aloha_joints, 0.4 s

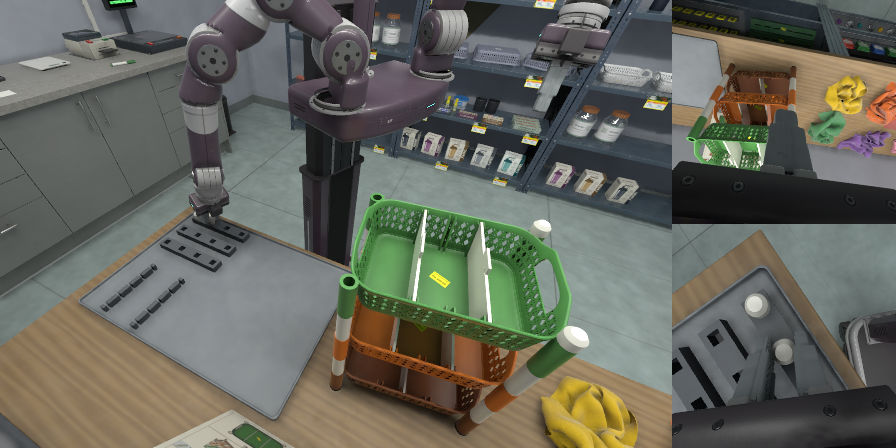R joints 118 51 66 55 -101 24 -17, -188 -471 55, -44 1 -90, 3 100 0, 23. L joints -19 2 22 100 24 44 -65, 415 -3 480, 13 -34 -93, 93 37 0, 0. Torso joints 919. Base. Camera 567 -671 680, -52 51 -68, 67 74 5
[-0.335, 0.036, 0.388, 1.743, 0.410, 0.772, -1.127, 0.00, 2.058, 0.887, 1.158, 0.960, -1.762, 0.412, -0.298, 0.25, 0.919, 0.000, 0.000, 0.000]

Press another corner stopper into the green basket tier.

[-0.335, 0.024, 0.415, 1.725, 0.409, 0.776, -1.126, 0.00, 1.912, 0.533, 1.212, 1.280, -1.759, 0.420, -0.262, 0.01, 0.920, 0.000, 0.000, 0.000]
